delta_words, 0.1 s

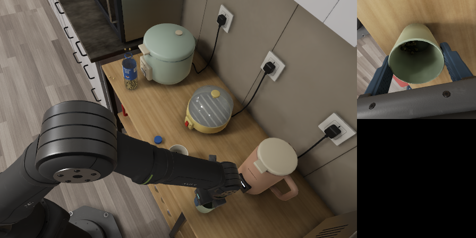R 184 816 199, 0 100 0, 94 -1 34, 74. Camera 891, 8 84 53, 99 -10 0

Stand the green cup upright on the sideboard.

R right 0 open 27
